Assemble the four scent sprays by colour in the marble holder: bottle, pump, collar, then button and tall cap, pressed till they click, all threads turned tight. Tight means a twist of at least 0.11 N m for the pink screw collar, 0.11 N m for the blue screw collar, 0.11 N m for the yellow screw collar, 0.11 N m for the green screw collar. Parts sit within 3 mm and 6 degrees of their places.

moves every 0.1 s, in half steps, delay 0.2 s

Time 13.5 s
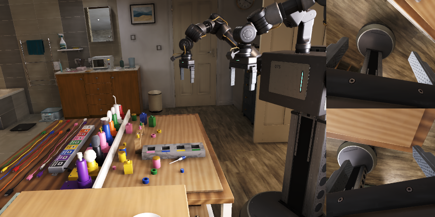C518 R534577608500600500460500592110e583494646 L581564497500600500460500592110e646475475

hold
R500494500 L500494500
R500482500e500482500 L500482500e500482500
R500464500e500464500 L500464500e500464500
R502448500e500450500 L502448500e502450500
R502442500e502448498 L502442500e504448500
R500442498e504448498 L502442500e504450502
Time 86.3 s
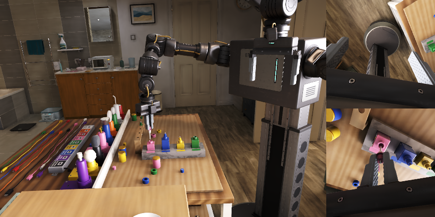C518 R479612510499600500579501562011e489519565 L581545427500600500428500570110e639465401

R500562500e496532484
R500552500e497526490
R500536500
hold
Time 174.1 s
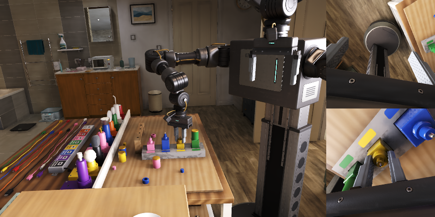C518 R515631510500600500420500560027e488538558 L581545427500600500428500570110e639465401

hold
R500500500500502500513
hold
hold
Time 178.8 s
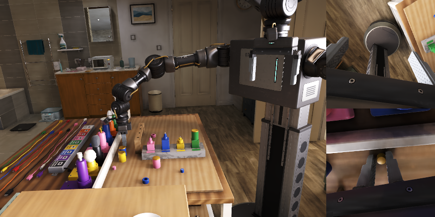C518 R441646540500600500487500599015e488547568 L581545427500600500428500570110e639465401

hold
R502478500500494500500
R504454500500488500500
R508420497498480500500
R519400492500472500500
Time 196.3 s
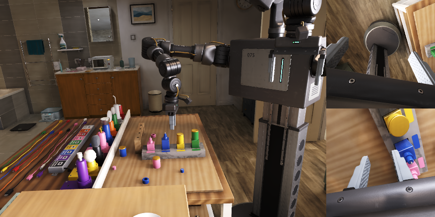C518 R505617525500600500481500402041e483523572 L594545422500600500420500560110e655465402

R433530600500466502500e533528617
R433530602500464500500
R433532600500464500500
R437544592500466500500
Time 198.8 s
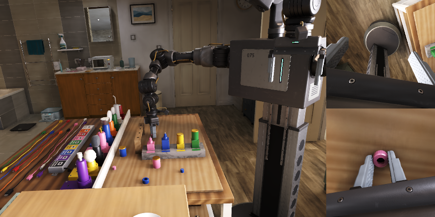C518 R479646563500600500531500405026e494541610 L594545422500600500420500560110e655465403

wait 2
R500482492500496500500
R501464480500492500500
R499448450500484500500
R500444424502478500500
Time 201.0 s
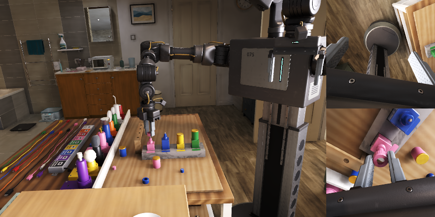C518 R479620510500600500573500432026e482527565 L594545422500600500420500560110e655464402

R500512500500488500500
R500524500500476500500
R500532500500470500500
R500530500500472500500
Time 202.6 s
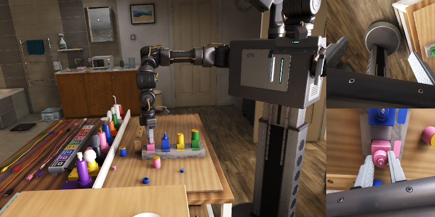C518 R479628510500600500517500402026e482534565 L594545422500600500420500560110e655465403

R500502500500620500500e500500500 Le498500500
R500502500500622500500e500492498
R500502500500622500500
R500502500500622500500
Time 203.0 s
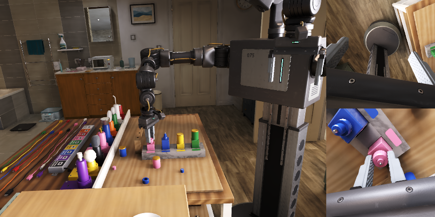C518 R479628510500600500443500418026e482536566 L594545422500600500420500560110e655465403

R500502500500620500500e500500498 Le498500500
R500502500500620500500e500490496
R500502500500620500500
R500502500500620500500
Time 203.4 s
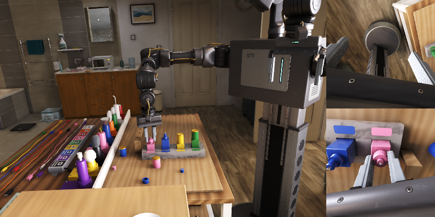C518 R479628510500600500402500482026e482536566 L594545422500600500420500560110e655465403

R500502500500620500500e500504500 Le500502500
R500502500500620500500e500496498
R500502500500618500500
R500502500500612500500e498504502
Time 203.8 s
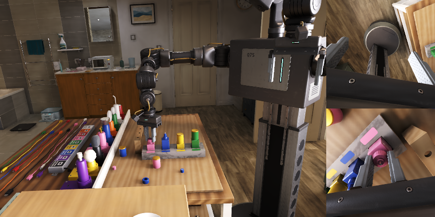C518 R479628510500600500418500557026e482536566 L594545422500600500420500560110e655465402

R498502500500576500500
hold
R500502500500508500500
hold
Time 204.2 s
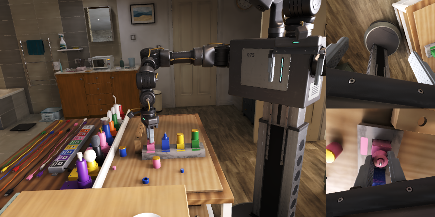C518 R479628510500600500464500593026e482536566 L594544422500600500420500560110e655465402

hold
hold
R500502500500496500510
R500502500500484500509
R500502500500448500500
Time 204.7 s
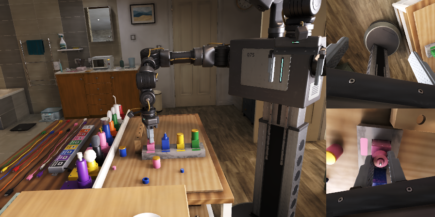C518 R479628510500600500468500595026e482536566 L594545422500600500420500560110e655465402

R498500500500408500500
R500498500500382500500
R500498500500376500500e500482496
R500500500500374500500
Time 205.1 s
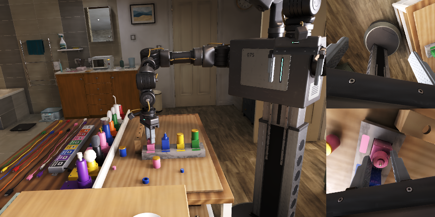C518 R479629510500600500449500586035e482536566 L594545422500600500420500560110e655465402

R500500500500374500500
R502500500500374500500e500480494
R500500500500374500500
R500500500500374500500
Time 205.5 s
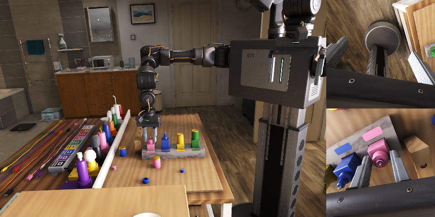C518 R479629510500600500401500513035e482533565 L594545422500600500420500560110e655465402

R500500500502374500500
R500498500500374500500
R500498500500374500500e502480492
R500500500500374500500
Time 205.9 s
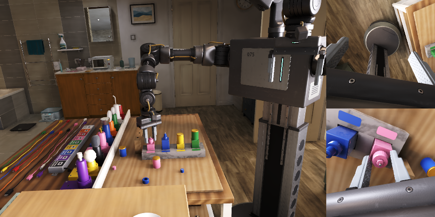C518 R479629510500600500423500436035e482530563 L594545422500600500420500560110e655464402

R502500500500374500500
R500498500500374500500e500498500
R500500502500374500500
R500500500500374500500e500502502
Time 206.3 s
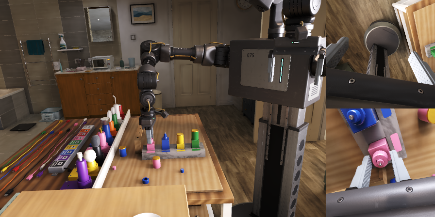C518 R479628510500600500495500400035e482527562 L594545422500600500420500560110e655465402

R500500502500374500500
R500500500500376500500
R500498500500374500500e500498500
R500500498500376500500e498510506
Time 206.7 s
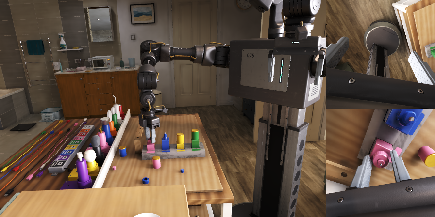C518 R479629510500600500569500428035e482527562 L594545422500600500420500560110e655465402

R500500500500376500500
R500502500500376500500
R500502502500374500500e500500504
R500500500500374500500
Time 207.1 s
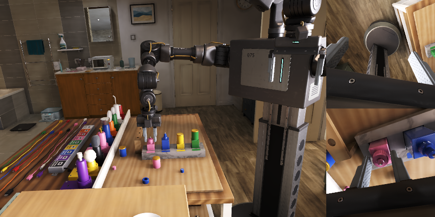C518 R479628510500600500600500501035e482527562 L594545422500600500420500560110e655465402

R500498500500374500500
R500498500500374500500
R500500500500380500481
R500500500500418500500
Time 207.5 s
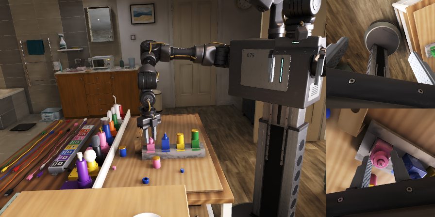C518 R479629510500600500567500574035e482527562 L594545422500600500420500560110e655465402

R502500500500464500500
R502500500500532500500
R502500500500586500500
R500500500500620498500e498516508
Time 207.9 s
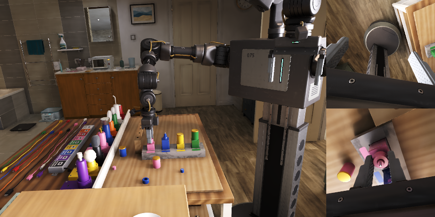C518 R479629510500600500517500599026e483525561 L594545422500600500420500560110e655465402

R500500500500628498500
R500500500500626500500
R502500500500626500500e498514508
R500500500500626500500
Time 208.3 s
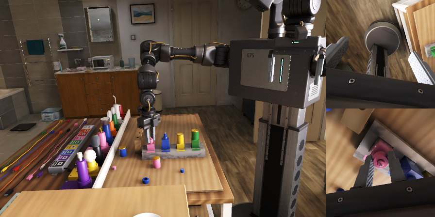C518 R479629510500600500573500568026e482528562 L594545422500600500420500560110e655465402

R500500498500628500500
R500500498500628502500
R500500498500626502500
R500500500498626502500e500510510
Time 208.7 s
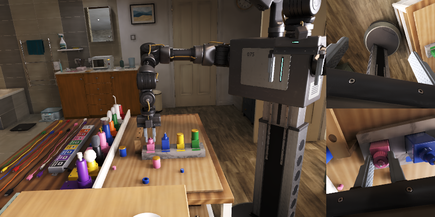C518 R479629510500600500600500492026e482531563 L594545422500600500420500560110e655464402

R500500500498626500500
R500500500498628500500
R500500500500628500500
R500500500500626500500
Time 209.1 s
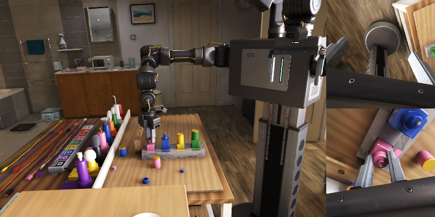C518 R479629510500600500562500421026e482533565 L594545422500600500420500560110e655465402

R500500500500628500500e500510500 Le500500498
R500500500500628500500e500494496 Le502500498
R500500500502626500500
R500500500502626500500
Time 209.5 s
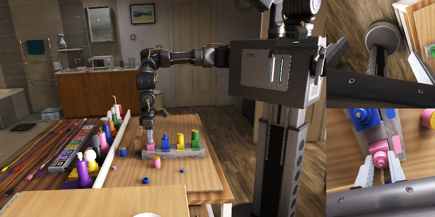C518 R479629510500600500483500401026e482537566 L594545422500600500420500560110e655465402

R500500500500628500500e500506500 Le500500500
R500500500500628500500e502490498
R500500502500626500500
R500500500500626500500
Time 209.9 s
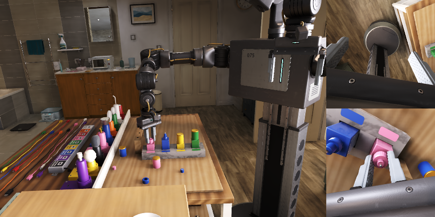C518 R479629510500600500416500446026e482537566 L594545422500600500420500560110e655465402

R500500500500626500500e500502502
R500500500500628500500e500492498
R500500500500628500500
R502500500500628500500
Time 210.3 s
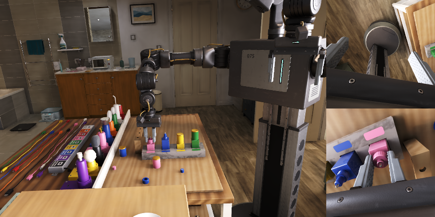C518 R479629510500600500403500525026e482537566 L594545422500600500420500560110e655465402

R502500500500618500500e500512504
R502500500500582498500
hold
hold
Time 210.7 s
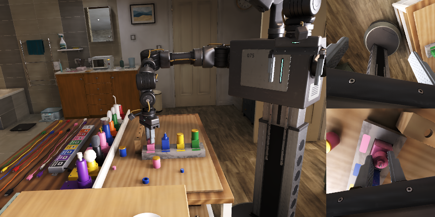C518 R479629510500600500452500588026e482538566 L594545422500600500420500560110e655465402

hold
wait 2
R500500502500496500510
R502500502500486500509
R502500502500450500500
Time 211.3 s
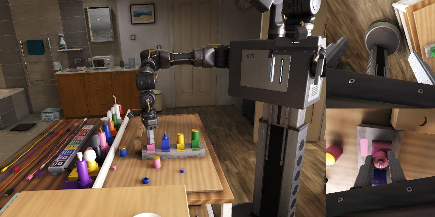C518 R479629510500600500467500594026e482538566 L594545422500600500420500560110e655465403

R500500500500410500500
R498498500500382500500e500482494
R500498500500376500500
R500498498500376500500
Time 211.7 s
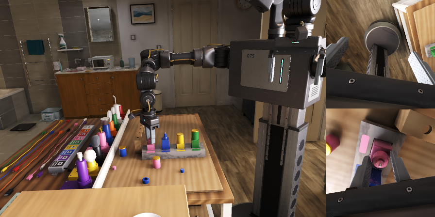C518 R479629510500600500441500581035e482538566 L594545422500600500420500560110e655465403

R502502500502374500500
R500500500500374500500e500482492
R500500500500374500500
R500498500500376500500
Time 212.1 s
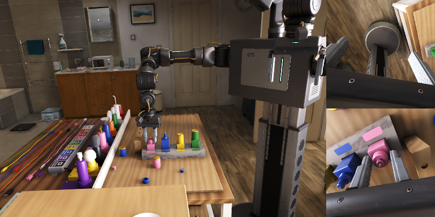C518 R479629510500600500401500513035e482535565 L594545422500600500420500560110e655465402

R500500500500374500500
R500498500500376500500e502480490
R500500500500376500500
R500498500500374500500
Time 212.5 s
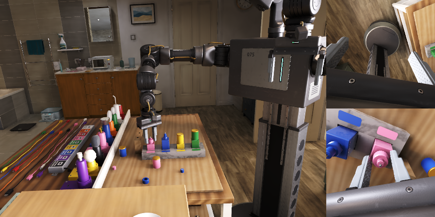C518 R479629510500600500423500436035e482532564 L594545422500600500420500560110e655464402

R500498500500374500500
R500500500500374500500
R500500500500376500500
R500500500500374500500
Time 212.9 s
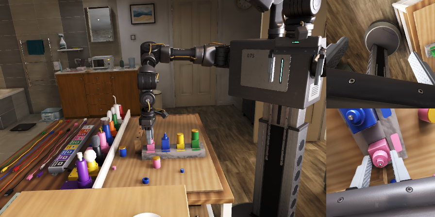C518 R479629510500600500494501400035e482528562 L594545422500600500420500560110e655465402

R500500500500374500500e500496500
R502500500500374500500e498510510
R500500500500374500500
R500500500500376500500
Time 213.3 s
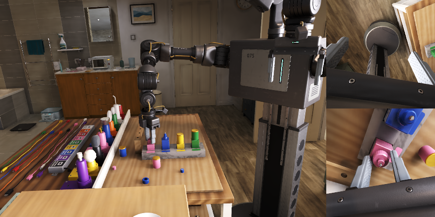C518 R479629510500600501561500421035e483527561 L594545422500600500420500560110e655465402

R498500500500374500500e500498502
R500500500500374500500
R500500500500374500500
R500500502500374500500e500502502
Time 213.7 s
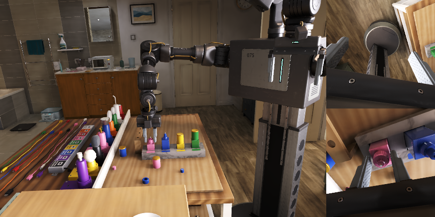C518 R479629510500600500600500490035e482527562 L594545422500600500420500560110e655465402

R500498500500374500500
R500500500500376500500
R500500500500384500481
R502500500500416500500
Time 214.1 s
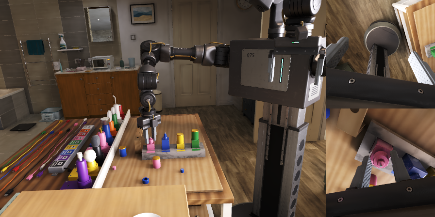C518 R479629510500600500567500574035e482527562 L594545422500600500420500560110e655465402

R502498500500464500500
R500498500500532500500
R500500500500586498500
R500500500500618498500
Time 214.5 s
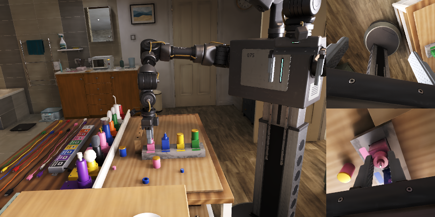C518 R479629510500600500519501598027e483526561 L594545422500600500420500560110e655465402

R502500500500628500500
R502500500500626500500
R502500500500626500500e500512504
R500500500500626500500
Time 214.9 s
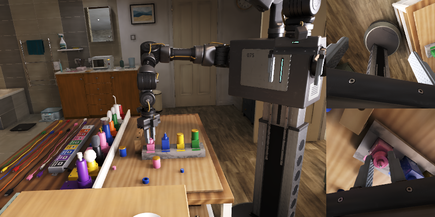C518 R479629510500600500567500574026e482529563 L594545422500600500420500560110e655465402

R500500498500626500500
R500500498500628500500
R500500498498628500500
R500500500498626500500e500512508
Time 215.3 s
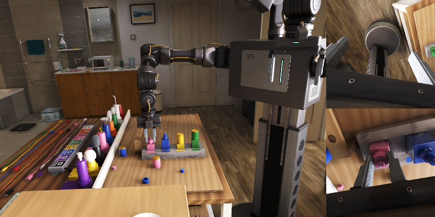C518 R479629510500600500600500492026e482532564 L594545422500600500420500560110e655466403

R500500500500626500500
R500500500500628500500
R500500500500626500500
R500500500500628502500e500510504
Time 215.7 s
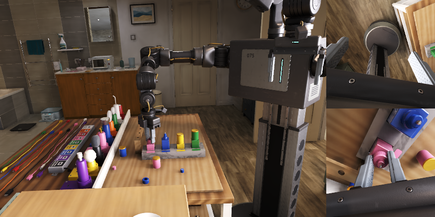C518 R479629510500600500561500421026e482535565 L594544422500600500420500560110e655465402

R500500500500626500500e500494496 Le500500500
R500500500500626500500
R500500500500626500500
R500500500500626500500e500500498 Le502500500
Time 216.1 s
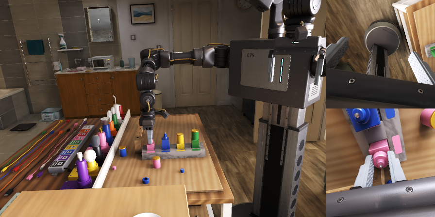C518 R479629510500600500482500402026e482537565 L594545422500600500420500560110e655465402

R500500500500626500500e500492498
R500500500500626500500
R500500500502626500500
R500500500500626500500e500500500 Le500502500
